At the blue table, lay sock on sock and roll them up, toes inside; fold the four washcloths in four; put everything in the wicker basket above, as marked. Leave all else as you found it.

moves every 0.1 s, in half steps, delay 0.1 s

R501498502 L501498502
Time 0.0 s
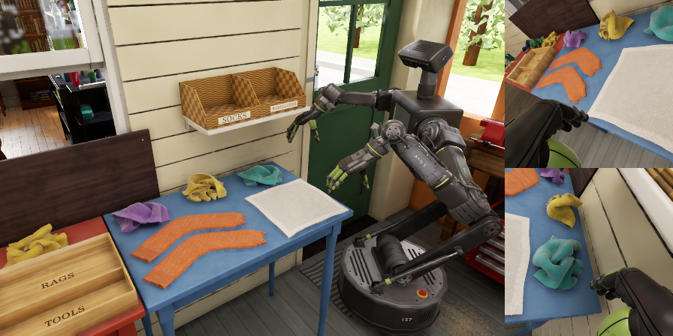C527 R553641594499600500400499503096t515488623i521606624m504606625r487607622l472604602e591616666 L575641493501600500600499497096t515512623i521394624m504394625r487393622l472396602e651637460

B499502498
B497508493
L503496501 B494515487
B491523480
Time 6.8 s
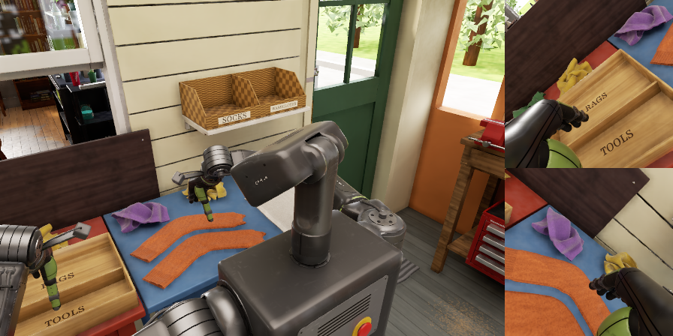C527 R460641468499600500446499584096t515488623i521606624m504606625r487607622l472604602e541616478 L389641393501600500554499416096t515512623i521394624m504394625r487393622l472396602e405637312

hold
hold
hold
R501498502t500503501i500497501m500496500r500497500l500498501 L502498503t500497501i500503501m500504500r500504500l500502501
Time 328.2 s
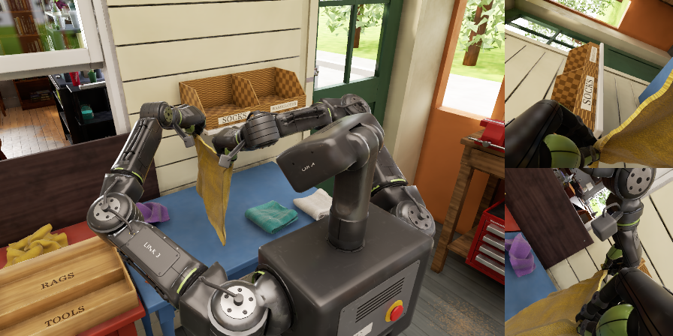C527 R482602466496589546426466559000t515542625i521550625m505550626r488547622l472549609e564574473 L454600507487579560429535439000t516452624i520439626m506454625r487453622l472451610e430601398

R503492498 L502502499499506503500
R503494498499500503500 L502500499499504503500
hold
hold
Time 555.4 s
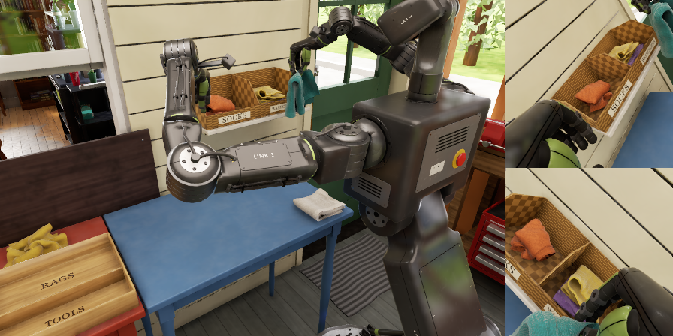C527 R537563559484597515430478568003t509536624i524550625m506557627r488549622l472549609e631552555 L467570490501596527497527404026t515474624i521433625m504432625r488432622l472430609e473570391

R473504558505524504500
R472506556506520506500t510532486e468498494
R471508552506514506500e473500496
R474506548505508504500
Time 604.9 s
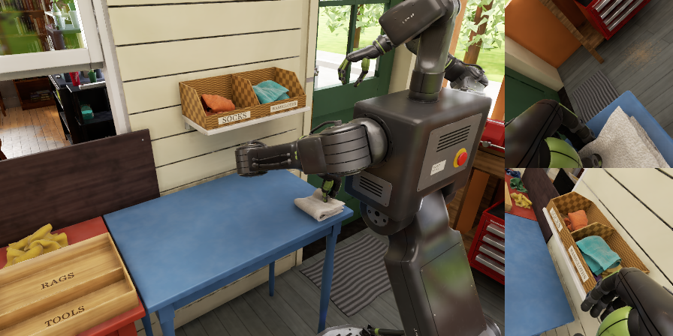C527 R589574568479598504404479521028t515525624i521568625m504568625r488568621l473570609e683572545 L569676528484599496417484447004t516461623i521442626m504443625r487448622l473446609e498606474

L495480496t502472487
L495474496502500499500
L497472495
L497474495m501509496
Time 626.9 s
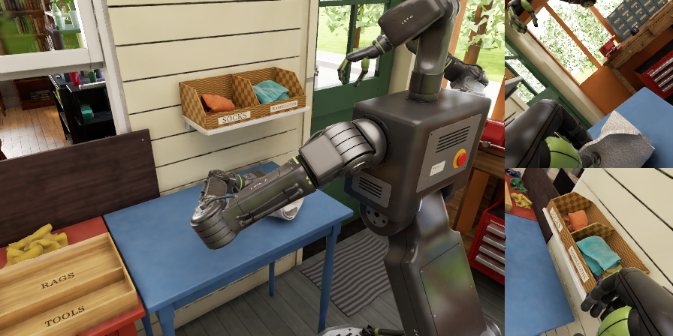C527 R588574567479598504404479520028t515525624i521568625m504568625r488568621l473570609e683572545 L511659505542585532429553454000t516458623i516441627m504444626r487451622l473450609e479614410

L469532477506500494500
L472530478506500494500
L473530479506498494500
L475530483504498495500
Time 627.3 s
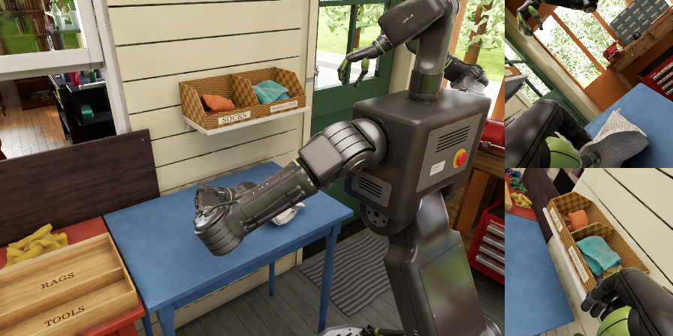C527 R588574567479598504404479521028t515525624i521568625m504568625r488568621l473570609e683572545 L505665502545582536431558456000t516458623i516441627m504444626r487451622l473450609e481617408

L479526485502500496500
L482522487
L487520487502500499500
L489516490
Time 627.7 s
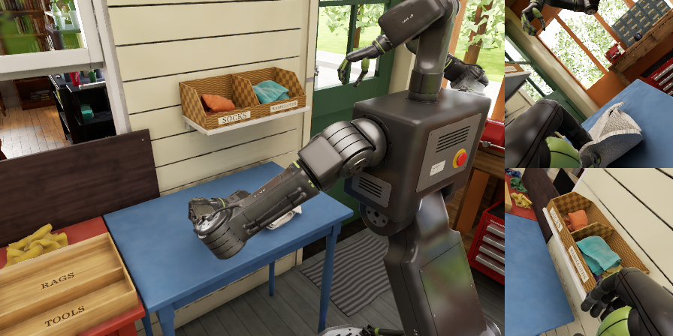C527 R588574567479598504404479521028t515525624i521568625m504568625r488568621l473570609e683572545 L501671499547580538433560457000t516458623i516441627m504444626r487451622l473450609e482619409

L490512492501500497500
L494508494
L496506498
L499502498
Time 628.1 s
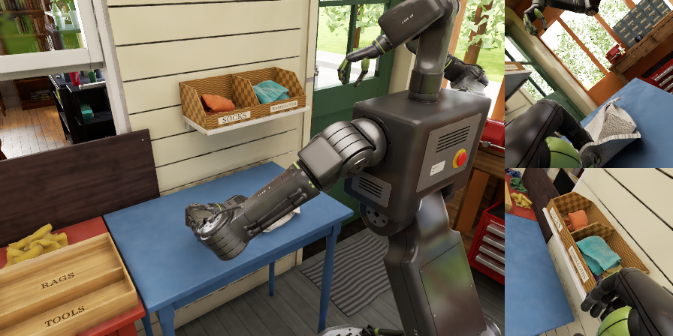C527 R588574567479598504404479521028t515525624i521568625m504568625r488568621l473570609e683572545 L499674498549579538434562457000t516458623i516441627m504444626r487451622l473450609e483621410

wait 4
L502498499
hold
L500500500
hold
L502498499
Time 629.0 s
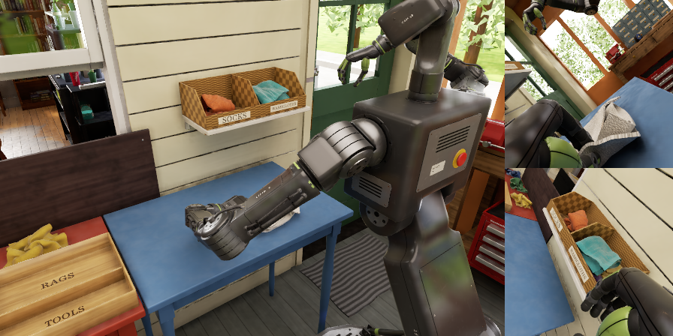C527 R588574567479598504404479521028t515525624i521568625m504568625r488568621l473570609e683572545 L499674498549579538434561457000t516458623i516441627m504444626r487451622l473450609e484621410

hold
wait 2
Lt503477489i504520492m500508496r500499500l499498500
L501496497t501492496i504509496m500500498r500493500l498492501
L499494498t499510500i503493499m500491499r499483500l499484501
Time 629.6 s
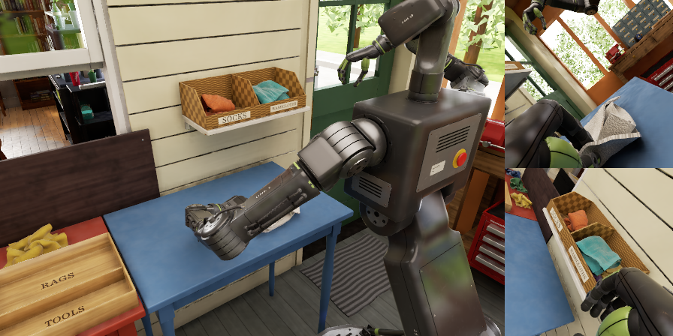C527 R588574567479598504404479521028t515525624i521568625m504568625r488568621l473570609e683572545 L499674498549579538434561457000t517458623i518441627m504444626r487451622l473450609e484621410

L499494498t497516501i500489499m500489499r500486500l500483500
L501494497t497518502i500490499m500489500r501493499l501489499
L501494497t499510501i500495499m500494500r501494500l501494499
L501494497t500503500i500499500m500498500
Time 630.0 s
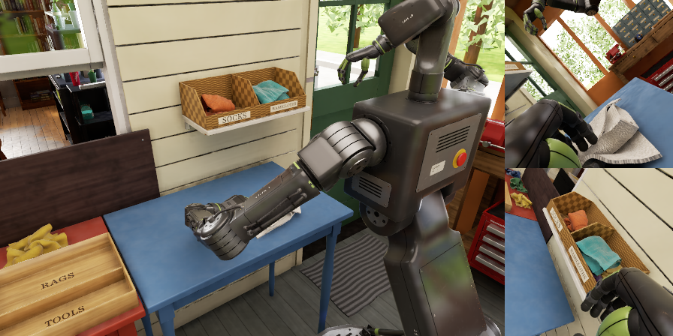C527 R588574567479598504404479521028t515525624i521568625m504568625r488568621l473570609e683572545 L499673497549579538434561457028t515474624i521431625m504432625r487436621l472431609e483621409

Lt500499500r500496500
Lm500501500
L500498500i500501500
hold
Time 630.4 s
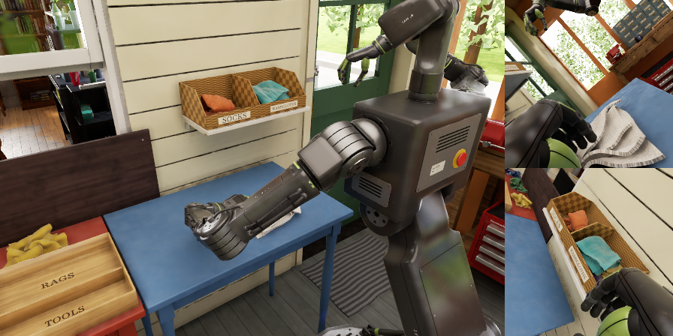C527 R588574567479598504404479521028t515525624i521568625m504568625r488568621l473570609e683572545 L499673497549579538434561457029t515475624i521431625m504431625r488431622l473429609e483621409

hold
L497498495
L489496490e493492500
L480494484
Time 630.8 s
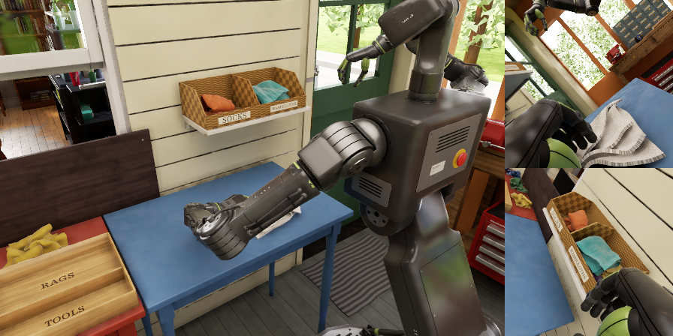C527 R588574567479598504404479521028t515525624i521568625m504568625r488568621l473570609e683572545 L498673497549579538434562457028t515475624i521432625m504432625r488431622l473429609e483621409

L477488482499500503500
L480476480496498505500
L484466479493492507500
L489456479492490510500
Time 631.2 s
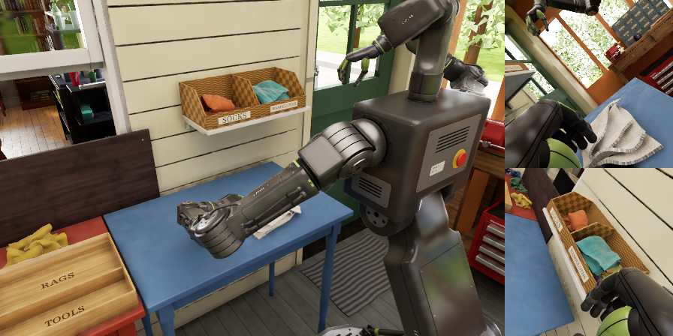C527 R588574567479598504404479521028t515525624i521568625m504568625r488568621l473570609e683572545 L493670493546581537433559455028t515475624i521432625m504432625r488431622l473429609e481617407

L497452481493488507500
L504454483493482504500
L509460487495476503500
L515462490497474502500
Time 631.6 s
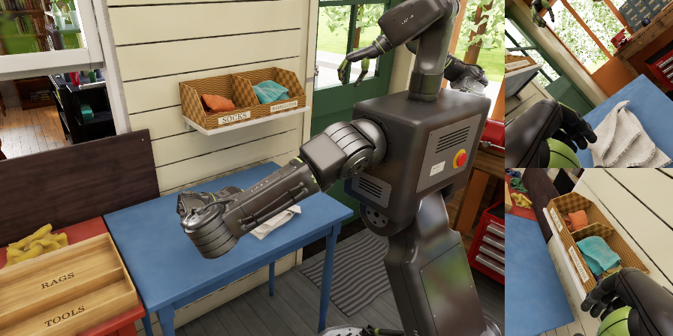C527 R588574567479598504404479521028t515525624i521568625m504568625r488568621l473570609e683572545 L493659489536585537437552442028t515475624i521432625m504432625r488431622l473429609e478605393

L519464493496472500500
L523466492496472500500
L527468494497474502500
L529472498498476501500
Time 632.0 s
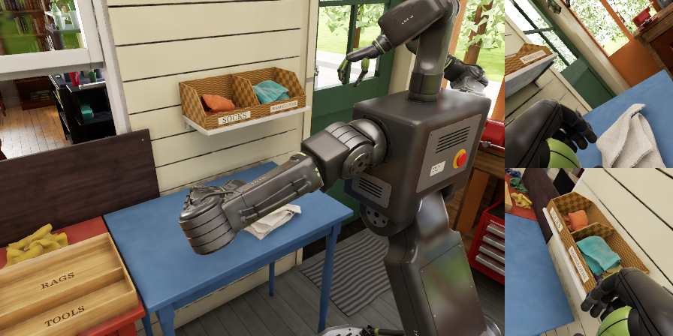C527 R588574567479598504404479521028t515525624i521568625m504568625r488568621l473570609e683572545 L496653488528587540449549430028t515475624i521432625m504432625r488431622l473429609e478596386

L529476501497480499500
L522484500497486499500
L514490500498492501500
L509494499500496500500
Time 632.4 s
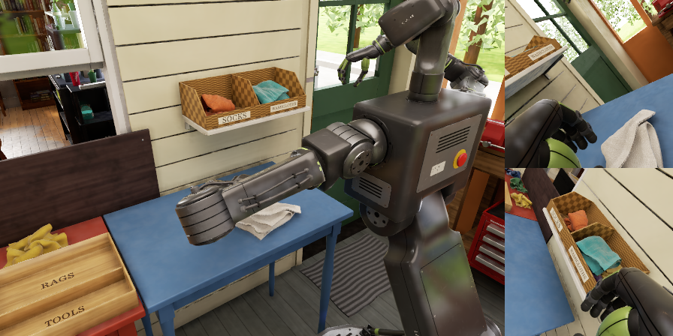C527 R588574567479598504404479521028t515525624i521568625m504568625r488568621l473570609e683572545 L501649488523588542459547422028t515475624i521432625m504432625r488431622l473429609e478588383

hold
hold
hold
L500502500499502503500t500502500i500498500m500498500r500498500l500498500
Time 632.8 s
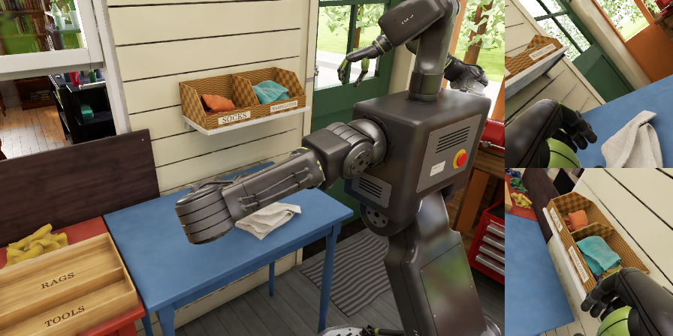C527 R588574567479598504404479521028t515525624i521568625m504568625r488568621l473570609e683572545 L502649488522588542460547422028t515475624i521432625m504432625r488431622l473429609e478587382

L498508501496504505500
L497514502493506507500t500501500r500499500
L493518504489510509500
L492524505486512511500
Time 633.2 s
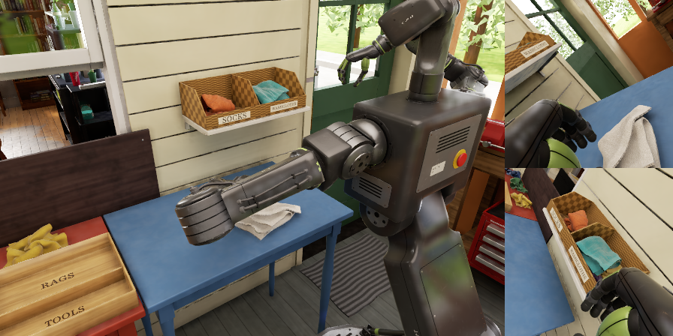C527 R588574567479598504404479521028t515525624i521568625m504568625r488568621l473570609e683572545 L501651489520590538455543422031t515476624i521430625m504430625r488430622l473427609e478589384

L492530505484512512500e492520529
L493534507485514514500e492522531
L493534507485514514500
L493536507485512514500
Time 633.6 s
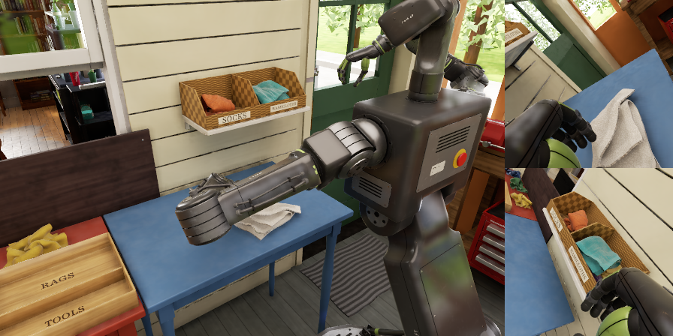C527 R588575567479598504404479521028t515525624i521568625m504568625r488568621l473570609e683572545 L499660490514596524442527423031t515476624i521430625m504430625r488430622l473427609e476596391

L494538509485512514500
L495540508486512516500
L499542506486512516500
L501540502490506511500
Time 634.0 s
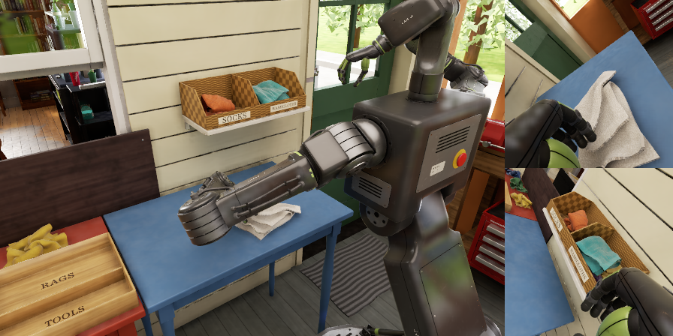C527 R588574567479598504404479521028t515525624i521568625m504568625r488568621l473570609e683572545 L497668492505599514434514426031t515476624i521430625m504430625r488430622l473427609e475600397

L502534499496502505500
L502526499
L502516499
hold
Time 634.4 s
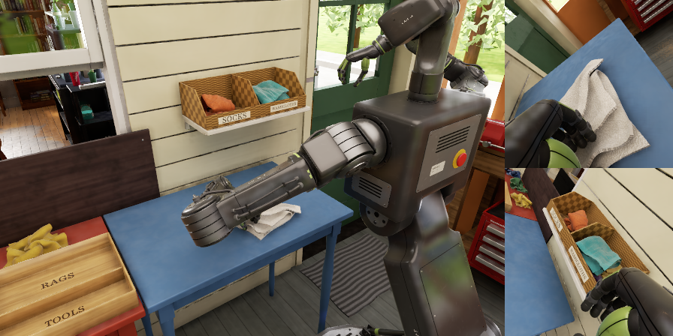C527 R588574567479598504404479521028t515525624i521568625m504568625r488568621l473570609e683572545 L497675492502599510432509427031t515476624i521430625m504430625r488430622l473427609e476604401

hold
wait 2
L502500499
L502502499
hold
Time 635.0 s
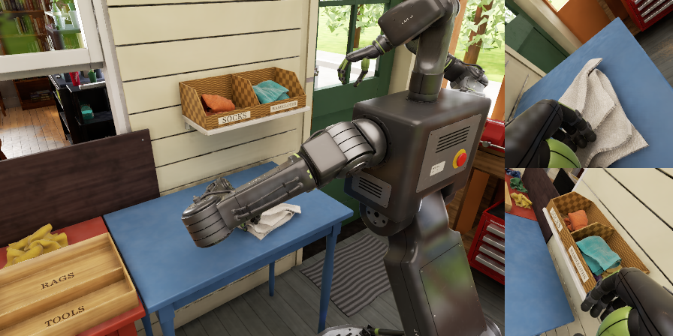C527 R588574567479598504404479521028t515525624i521568625m504568625r488568621l473570609e683572545 L497676492502599510432509427031t515476624i521430625m504430625r488430622l473427609e476605401

L499500498
L499502498
hold
hold
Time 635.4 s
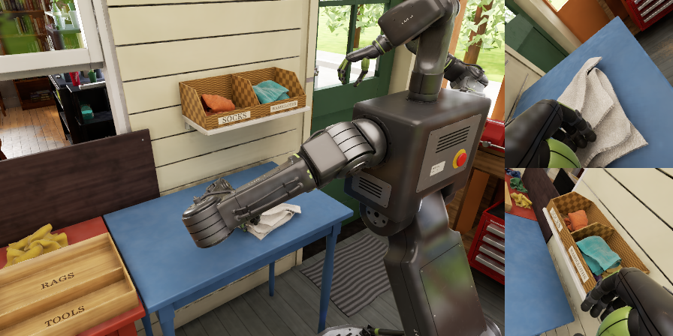C527 R588574567479598504404479521028t515525624i521568625m504568625r488568621l473570609e683572545 L497677492502599510432509427031t515476624i521430625m504430625r488430622l473427609e476605401

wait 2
L502500499
L502502499
hold
L501500497
L501502497
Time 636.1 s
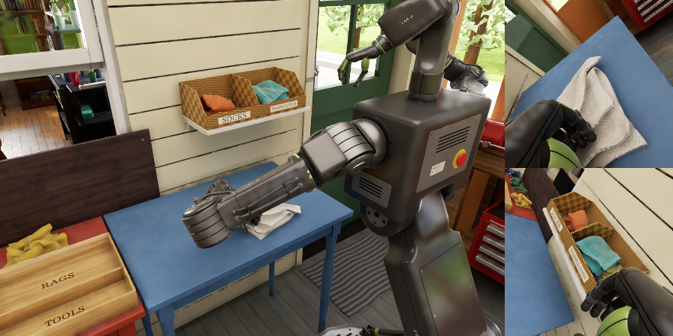C527 R588574567479598504404479521028t515525624i521568625m504568625r488568621l473570609e683572545 L497677492502599510432509427031t515476624i521430625m504430625r488430622l473427609e476606401

Lm500500501
L502500499498500501500
Li500501500
hold
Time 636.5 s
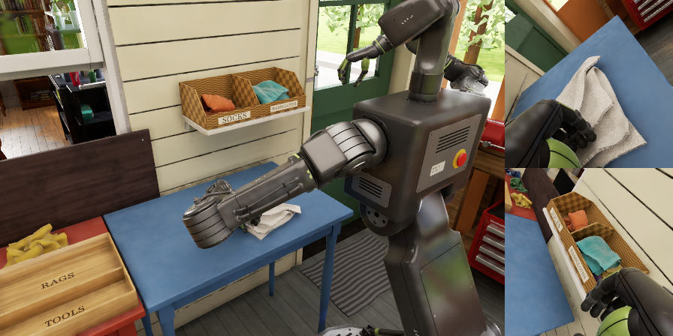C527 R588574567479598504404479521028t515525624i521568625m504568625r488568621l473570609e683572545 L497677492502599510432509427031t515476624i521430625m504430625r488430622l473427609e476606401

hold
L502500499t500495500i500504500m500505500r500505500l500505500
L503500501
L504502502i500505500m500506500r500505500l500505500
L504502502t500496500i500505500m500506500r500505500l500505500
